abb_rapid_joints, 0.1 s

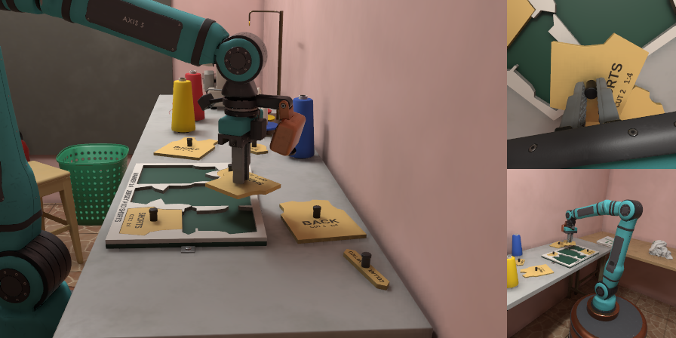R joints 9 -12 119 0 72 13, 516 -71 85, 0 1 -100, 38 92 1, 15. Camera 515 -1068 430, 2 95 -32, 100 -2 2
MoveAbsJ [9.1,-11.9,119.4,0.5,72.3,13.3], vmax, fine, tool0;
g_MoveTo 14.7;

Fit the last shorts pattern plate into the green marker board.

MoveAbsJ [14.5,-12.7,121.3,0.4,71.4,30.1], vmax, fine, tool0;
g_MoveTo 0.3;
